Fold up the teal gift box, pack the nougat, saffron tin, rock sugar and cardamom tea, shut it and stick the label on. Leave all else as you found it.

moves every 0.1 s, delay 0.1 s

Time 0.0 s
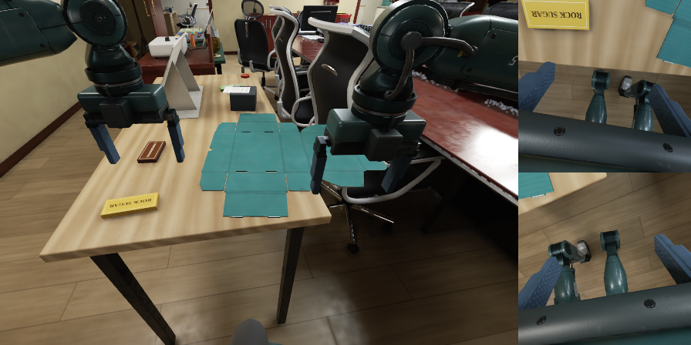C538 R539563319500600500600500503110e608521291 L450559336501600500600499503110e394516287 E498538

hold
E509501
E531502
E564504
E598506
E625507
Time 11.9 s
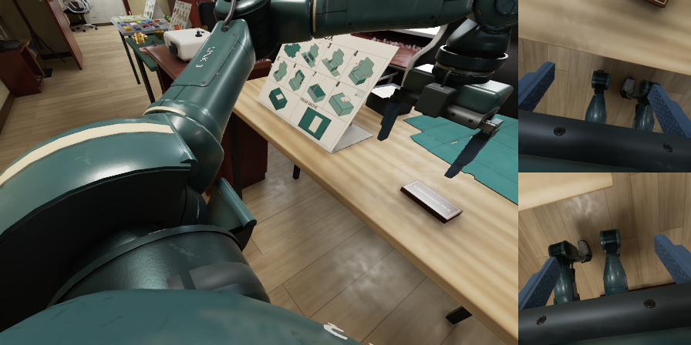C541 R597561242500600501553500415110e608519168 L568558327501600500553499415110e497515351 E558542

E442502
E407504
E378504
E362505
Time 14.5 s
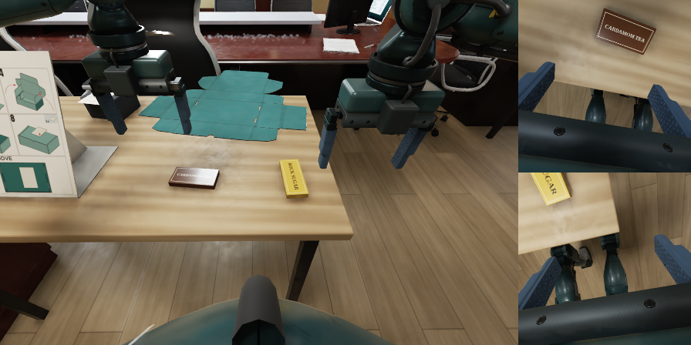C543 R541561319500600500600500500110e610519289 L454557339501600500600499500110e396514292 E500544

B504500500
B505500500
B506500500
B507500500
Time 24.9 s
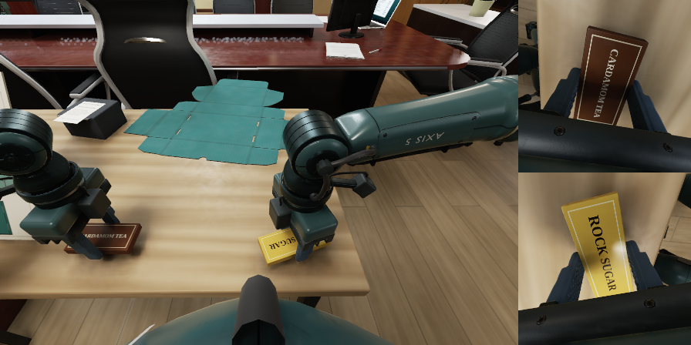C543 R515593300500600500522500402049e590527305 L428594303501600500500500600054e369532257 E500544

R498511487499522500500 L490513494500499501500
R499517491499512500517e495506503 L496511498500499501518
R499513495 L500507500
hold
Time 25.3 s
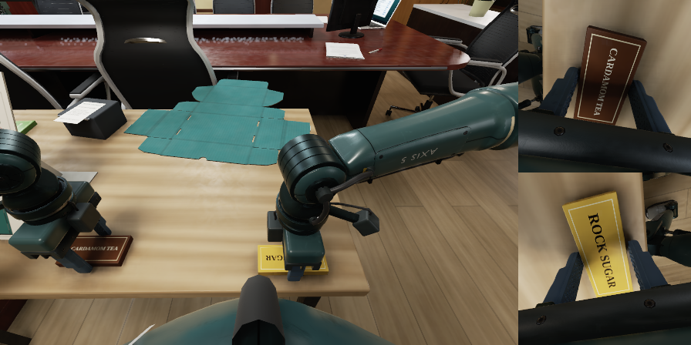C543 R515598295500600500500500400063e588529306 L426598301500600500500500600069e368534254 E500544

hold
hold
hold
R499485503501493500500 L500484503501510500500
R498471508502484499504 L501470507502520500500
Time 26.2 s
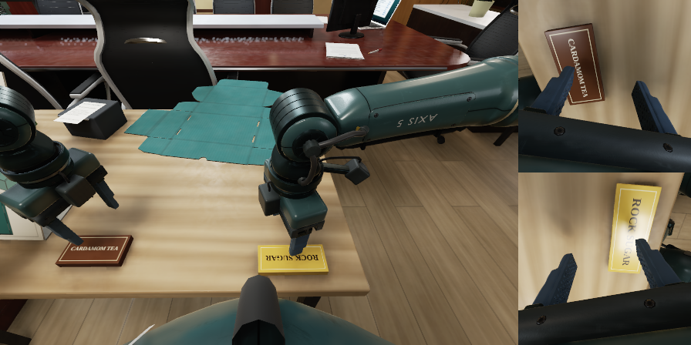C543 R511585309500600505540504409070e585524306 L428585315500600505547495588069e371527263 E500544

R482499559503472498500 L508499562503535501500
R482500561504472499500 L508500565504535501500e524490541
R483500560504472499500 L509500564504534500500e526493539
R482500560504472499500 L509500564504535500500e528498538
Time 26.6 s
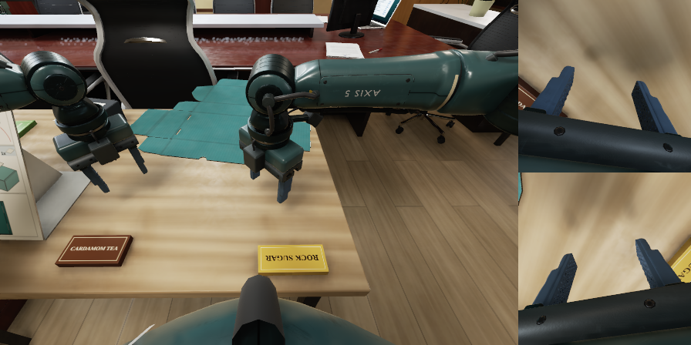C543 R503585334500600509573506432070e576526310 L431585342503600509584493554069e382523280 E500544

R481500561504472499500 L508500564504535501500e531501537
R481500561504472499500 L508500564504535501500
R482502559504471499500 L508501563504535501500
R483506554504473499500 L508505557504533501500
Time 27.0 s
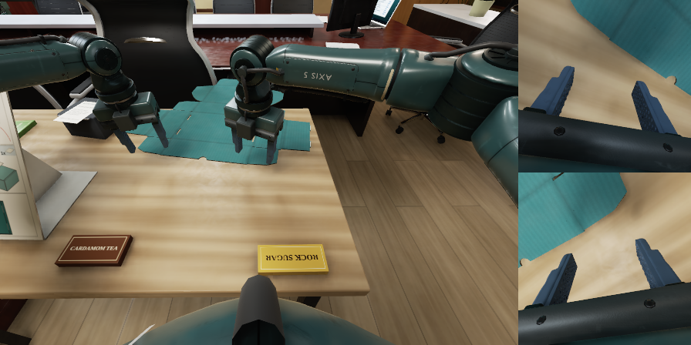C543 R496584359497599513594507467070e561530312 L435584368507599511600492506069e396525296 E500544

R488515538503482499500 L506515541503523500500
R494522520502492500500 L503524523502512500500
R498517507 L500520509
R499507502
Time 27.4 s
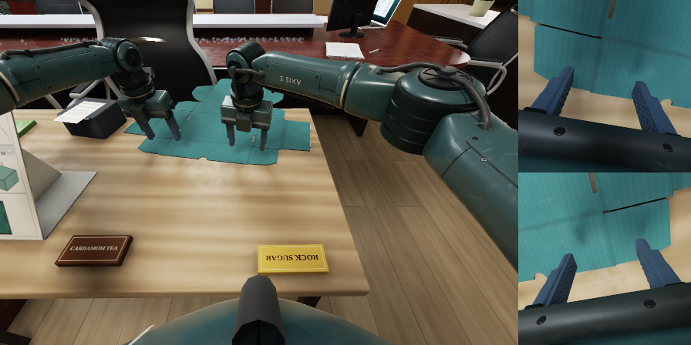C543 R493591370495599514598507484070e552535312 L437591380510599512598492483069e406531303 E500544

hold
hold
R500509501 L499508501
R499517502 L498515502e502503501
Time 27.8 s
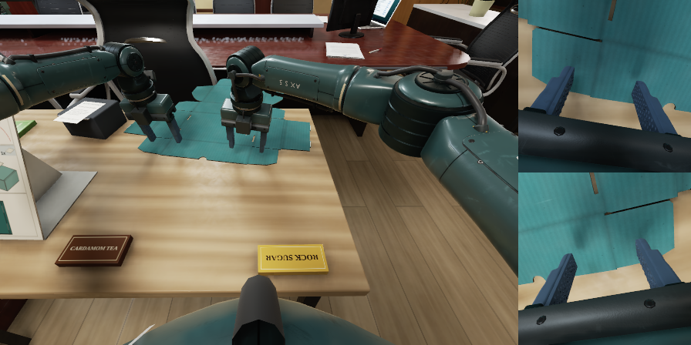C543 R492592370495599515598507483070e552536313 L437592380509599513598493483069e406532303 E500544

R499518501 L499517501
R500511499 L500511499
R504505492500499500500 L504506490500499500500
R509506483500498500500 L509505480500498500500
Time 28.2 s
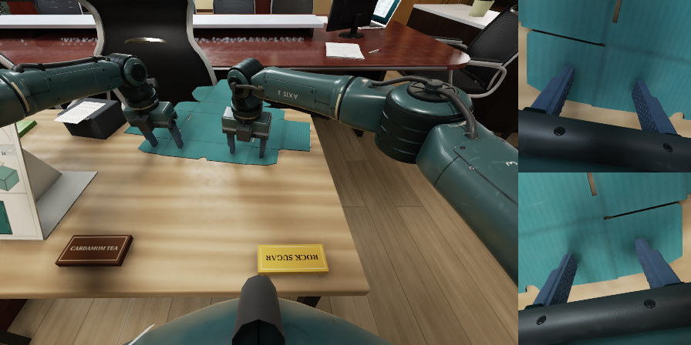C543 R493597370496599515598507484070e553538313 L437596380509599513598493484069e405532303 E500544

R515506475499498500500 L514506470499498500500
R518506470499498501500 L517506464498497499500
R519506468498497501500 L518505461498496499500
R519506466498497500500 L518505460499496499500e484493487
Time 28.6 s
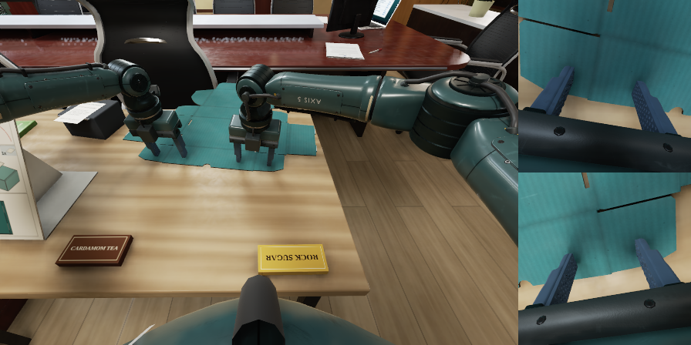C543 R499597359495599516599507488070e567536312 L443596367508599514599494487069e397530298 E500544

R519506466498498500500e533494494 L519505460499497499500
R519506467498498501500 L519505460498497498500
R520505466498498501500 L519505459498496498500
R520505466498497501500 L518505460498496499500
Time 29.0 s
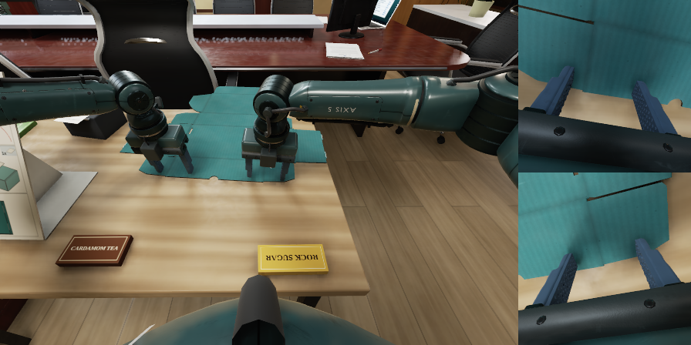C543 R507597346495599516600506492070e579533310 L451596351507599515599494492069e393527293 E500544

R519505467498497501500 L519505460498496499500
R519505467499497501500 L519505460
R519504467499498501500 L519505460498497498500e497495496
R518503467498498500500 L519505460498496498500e499496498
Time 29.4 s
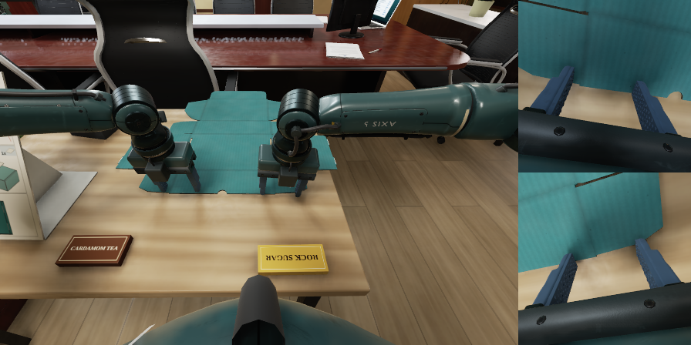C543 R515597332494599516600507497070e590532305 L458596335507599515600494496069e391525291 E500544

R517503469498498500500 L518505460498496499500e500498500
R517502469498498500500 L517503465499497498500e501499501
R515502474499498500500 L514502471499497499500
R511501482 L510500479
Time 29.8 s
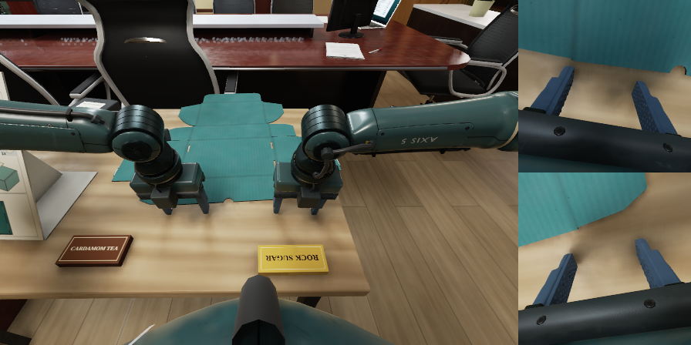C543 R521598321493599515600507501070e598532301 L465597321506599515600494500069e392524292 E500544

R509493490498499500500 L503492488498499499500
R510485498497500501500 L494484498497499499500
R520486505494500501500 L480487505494500499500
R530495509491500500500 L469496507491500499500
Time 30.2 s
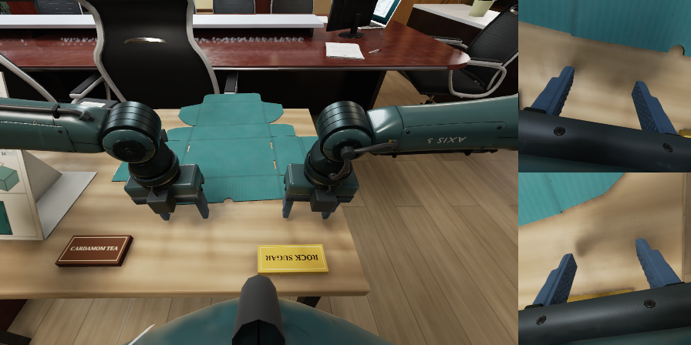C543 R526593319493599510600507501070e604531297 L462593319507599510600493501069e389523289 E500544

R530500509491499500500 L469500507491500500500
R523501506493499500500 L477501505493501500500
R513501503 L487501503
hold
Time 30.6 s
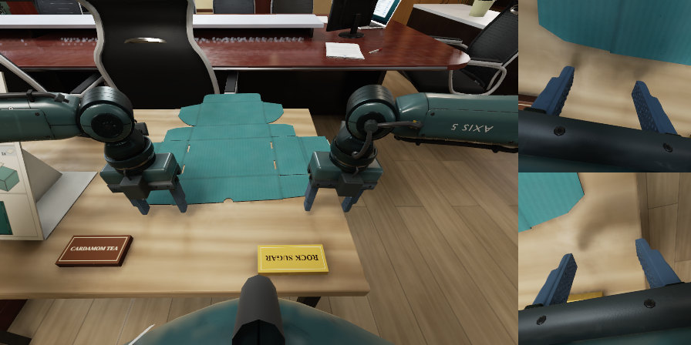C543 R536593322492600500600508502070e610532292 L452593321508600500600492501069e384526284 E500544

hold
R500500500
R499500502 L499500502
R494500513500499499500 L494500511500499500500
R487500527 L488500521500498500500
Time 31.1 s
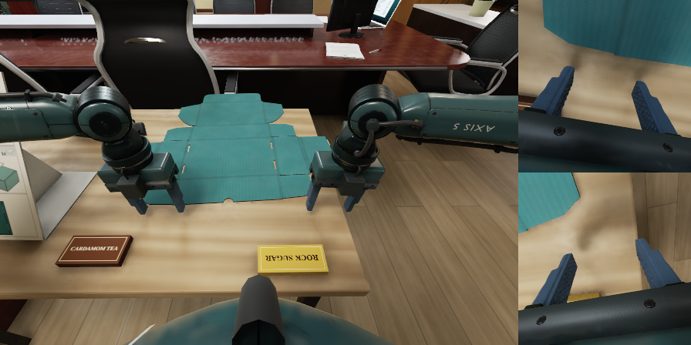C543 R536593323493600500600507502070e608532294 L451593322507600500600493501069e384526284 E500544

R480501540500498500500 L481501532500497500500e503499503
R477501546500497500500 L477500538500497501500
R480500541500497500500e467499520 L479500534500497500500
R485499530501498500500 L485500524500498500500
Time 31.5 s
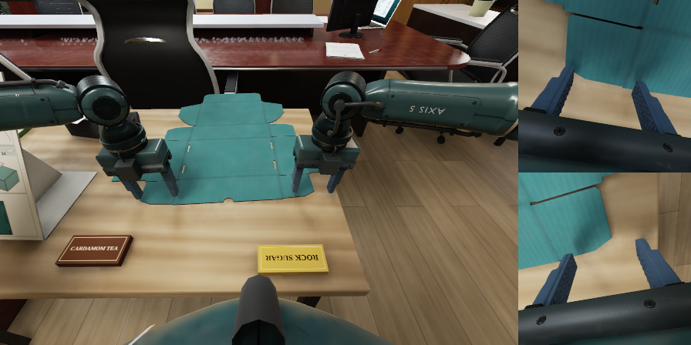C543 R528594339493600499600507505070e595533303 L443593336507600500600493505069e385526286 E500544

R492499517 L492500512
hold
hold
hold
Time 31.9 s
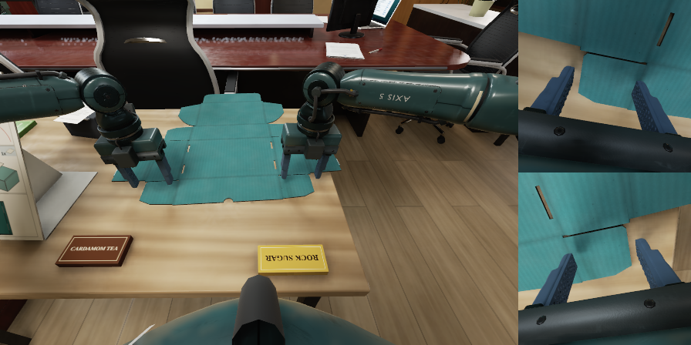C543 R525593345493600499600507506070e592533305 L441593340507600500600493506069e386526286 E500544

R500508500 L500508500
R500515500 L500515500
R500515499 L500515500
R500509500 L501509500
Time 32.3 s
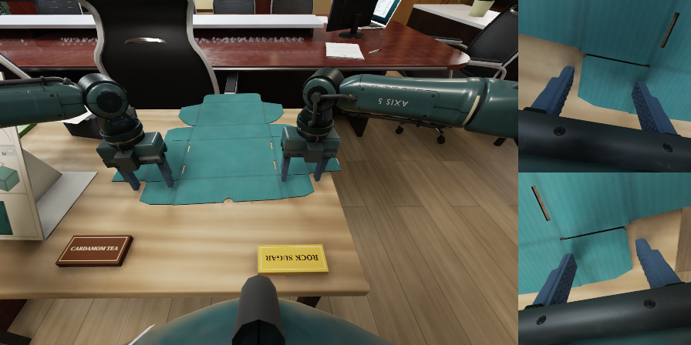C543 R525597345493600500600507506070e592535305 L441597340507600500600493506069e386528287 E500544

R497504499 L503505500
R495504499 L506505500
R493504499 L507504500
R493503499 L508503500
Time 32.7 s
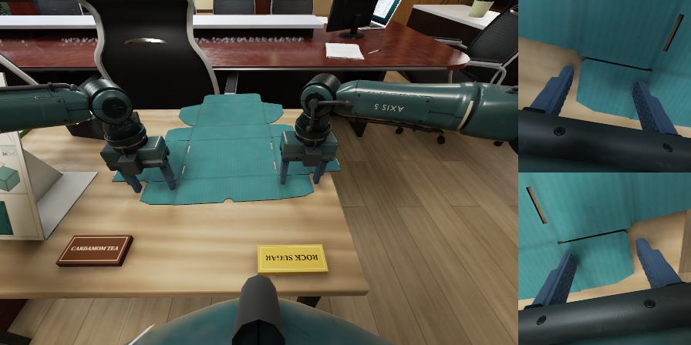C543 R525598346495600500600505506071e591535306 L441598341505600501600495507070e387528288 E500544

R494500499 L506501500
R496498498 L505498499
R501497492 L506497494
R506497485 L509498488500501498500
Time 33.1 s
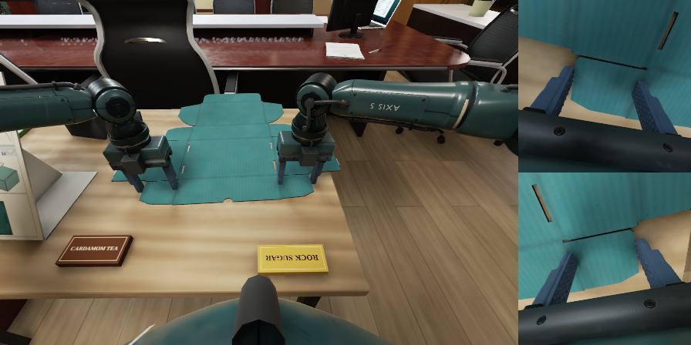C543 R523598345494600500600506506071e591534305 L442597340506600500600494507070e387528288 E500544

R507498481500501501500 L511499485
R507499481 L511499484500502499500
R507500481500501501500 L511499484e498496497
R507500480500501501500 L511499483e498496497
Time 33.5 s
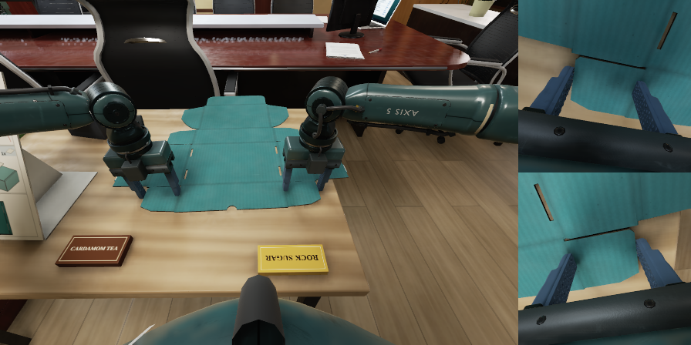C543 R527597337494600500600506505071e597534302 L446597334506600500600494505070e386527286 E500544

R507499480499501501500 L511499484500501499500e499497498
R507499480499501501500 L511499484500502499500
R507500480500501501500 L511499484
R507500480500501501500 L511499484500501499500
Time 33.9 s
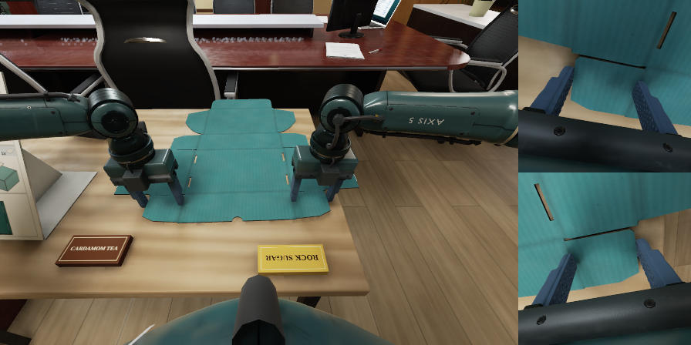C543 R531597329494600500600506503071e603534298 L449597327506600500600494503070e385526286 E500544

R506499482 L510500485500501499500
R505498485499501501500e508496493 L509499488
R502494490 L507494493500501499500
R498489496 L505489497
